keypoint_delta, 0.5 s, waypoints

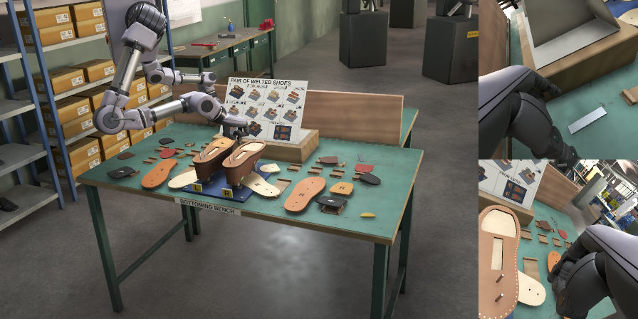R -42 616 1576, 15 99 5, 86 -16 48, 0, tips 21 45 81, 20 47 125, 5 43 75, -11 40 66, -27 37 60. L -171 778 2269, -19 97 -17, -90 -10 42, 65, tips 15 8 124, 25 -100 126, 5 -43 74, -11 -40 66, -27 -38 59. Base. Camera 837, -3 40 92, 100 7 0

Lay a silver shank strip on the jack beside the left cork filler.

Rt500500501i500500500m500500500r500500500l500500500 L495507492514504498498501513t500491500i500505500m500500500r500500499l500500500 B500500500
